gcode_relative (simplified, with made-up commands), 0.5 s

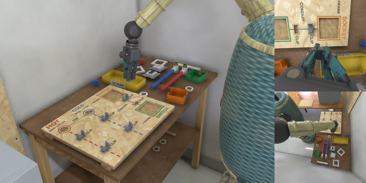R 724 -184 127, 5 14 -99, 94 -34 0, 15. Base. Camera 10 809 739, 48 -72 -50, -84 -54 -3

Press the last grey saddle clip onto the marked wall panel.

G91 G1 X-78.7 Y68.2 Z-24.1 A0.8 B-0.5 C15.1 S0.0
